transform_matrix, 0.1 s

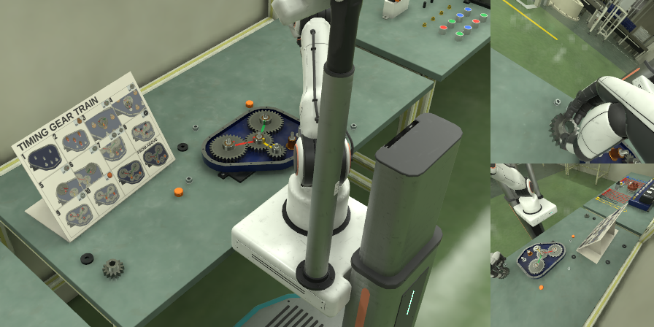R 382 -468 90, 1 -1 -100, -100 7 -1, 29, tips 23 42 176, 33 93 177, 8 92 178, -14 58 85, -30 58 76. Base. Camera -569 937 1322, 51 -54 -67, -73 -68 0
matrix: -0.071 -0.997 0.007 0.382 -0.997 0.071 -0.005 -0.468 0.005 -0.007 -1.000 0.090; gripper: 0.029; thumb: 0.023 0.042 0.176; index: 0.033 0.093 0.177; middle: 0.008 0.092 0.178; ring: -0.014 0.058 0.085; little: -0.030 0.058 0.076
base: 0.000 0.000 0.000

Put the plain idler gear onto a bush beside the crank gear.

matrix: 0.033 -0.999 0.000 0.376 -0.999 -0.033 0.002 -0.420 -0.002 -0.001 -1.000 0.128; gripper: 0.014; thumb: 0.025 0.076 0.164; index: 0.031 0.077 0.172; middle: 0.008 0.073 0.170; ring: -0.014 0.059 0.081; little: -0.030 0.059 0.073
